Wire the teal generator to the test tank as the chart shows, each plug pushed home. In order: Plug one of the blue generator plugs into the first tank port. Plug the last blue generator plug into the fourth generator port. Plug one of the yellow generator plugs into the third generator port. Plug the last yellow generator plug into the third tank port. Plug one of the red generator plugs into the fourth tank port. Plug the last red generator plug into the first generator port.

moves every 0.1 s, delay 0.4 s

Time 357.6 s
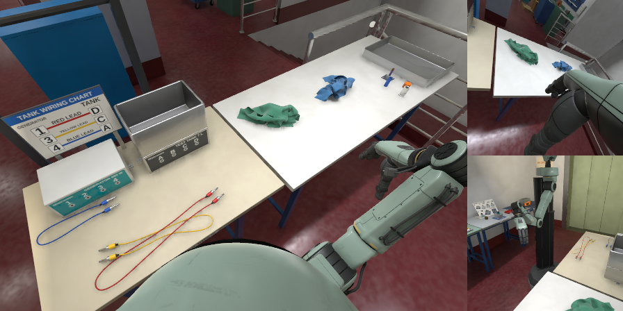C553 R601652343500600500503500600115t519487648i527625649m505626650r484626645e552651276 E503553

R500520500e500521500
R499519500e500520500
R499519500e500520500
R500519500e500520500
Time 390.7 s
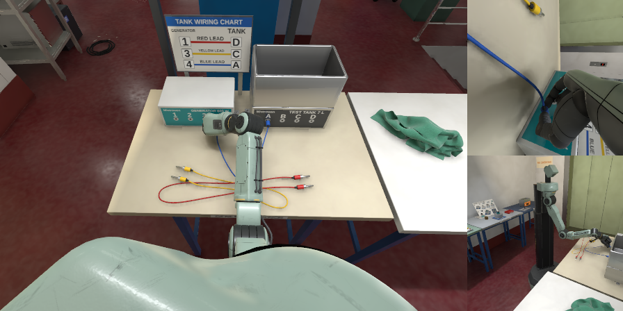C555 R481679408504566575400507499002t523541629i525570631m508554575r486552567e508660286 E539555

R501501505
R501501506
R501501506
R501501507
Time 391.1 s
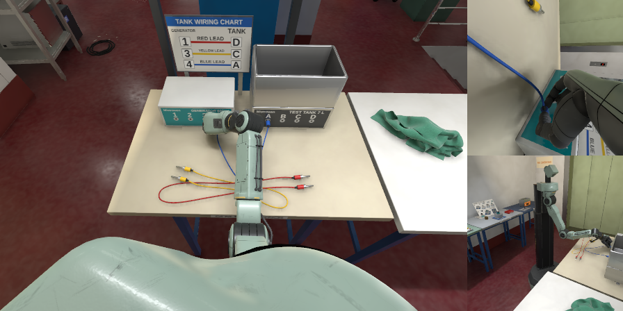C555 R481679409504566575400507499002t523541629i525570631m508554575r486552567e508660288 E539555

R501501508
R501501509
R501502509
R501502510
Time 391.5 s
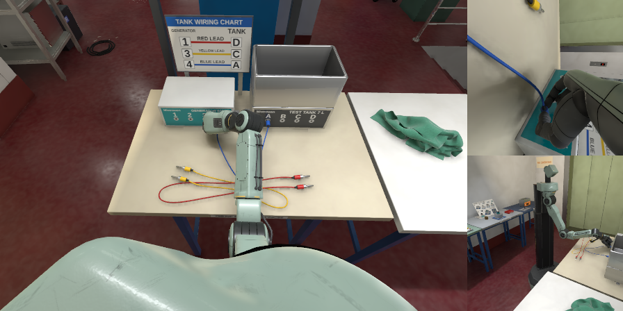C555 R481679410504566575400507499002t523541629i525570631m508554575r486552567e508659289 E539555

R501502508
R501502508
R501502509
R501502509
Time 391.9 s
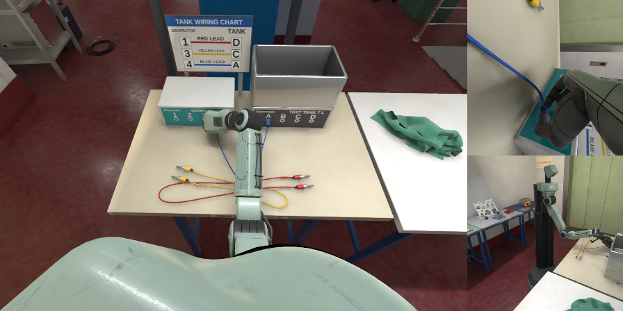C555 R481679411504566575400507499002t524541629i525570630m508554575r486552567e508659290 E539555

R502502508
R502502507
hold
hold
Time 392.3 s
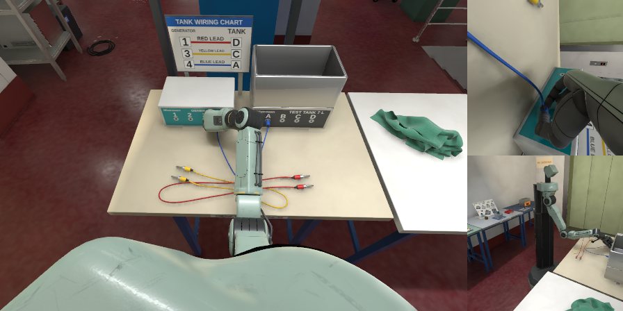C555 R481679413504566575400507499002t524541629i525570630m508554575r486552567e508658291 E539555

R501502504
R501502501
R501502499
R501502497
hold
